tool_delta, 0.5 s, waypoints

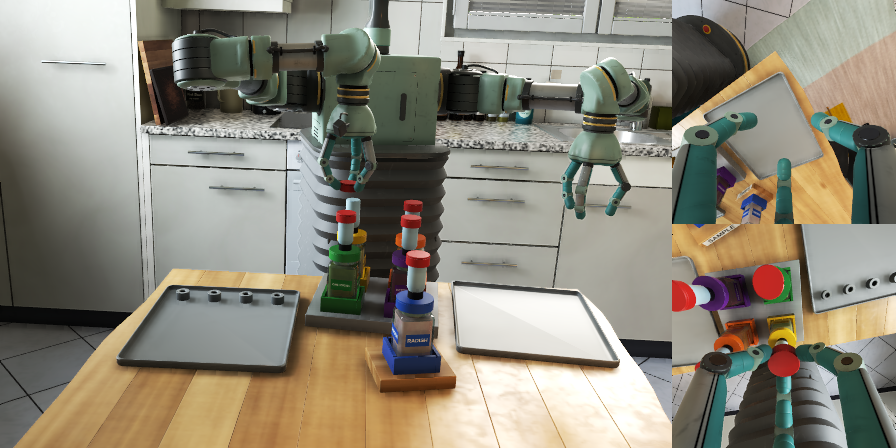R 36 281 1243, 0 100 -1, -71 1 71, 30, tips 0 -24 146, 20 12 145, -20 11 146. L 501 316 1254, 0 100 0, 100 0 -9, 69, tips 0 43 147, 37 -21 146, -37 -21 146. Base. Camera 525, 1 28 96, 100 -4 0

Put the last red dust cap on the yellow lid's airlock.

R476509503500499500485t500506498i492495497m508495496 L500500500500500500501t500500500i501499500m500500500 B500500500
